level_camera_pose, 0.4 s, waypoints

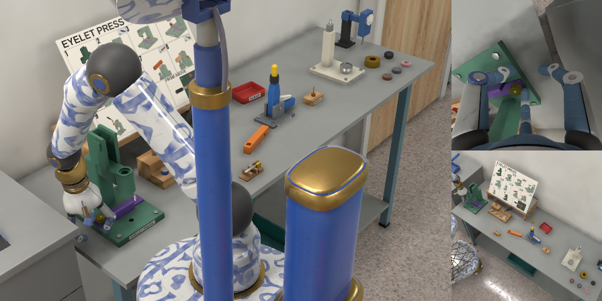R -343 998 1142, 9 99 15, -98 6 18, 49, tips 0 -31 147, 27 15 147, -32 14 147. Base. Camera 1033, -1 56 83, 100 2 0
R414749536509599515402506518049t500500500i500500500m500500500 B500500500

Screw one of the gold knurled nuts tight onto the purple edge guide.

R421749541509599514402506519046m507502499 B500500501
